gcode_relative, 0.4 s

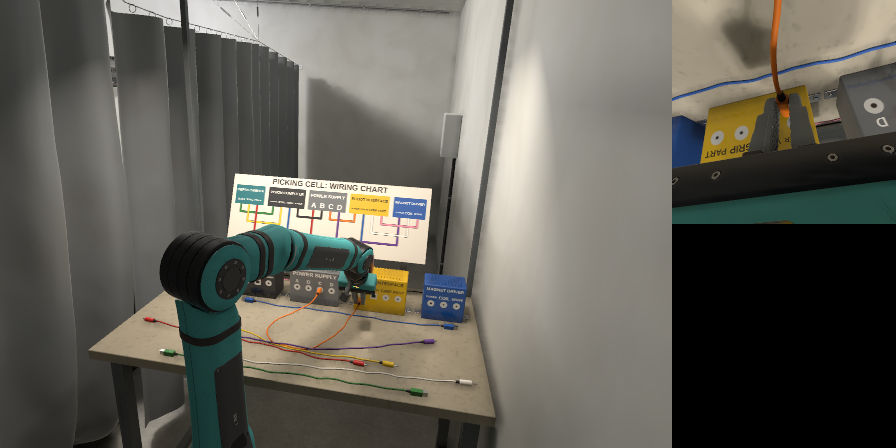R 588 -285 72, 48 -12 -87, 24 97 0, 12. Base. Camera -642 -194 721, 95 -1 -31, 0 -100 3

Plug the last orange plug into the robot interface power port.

G91 G1 X2.0 Y0.2 Z-0.3 A0.1 B0.0 C0.6 S0.0
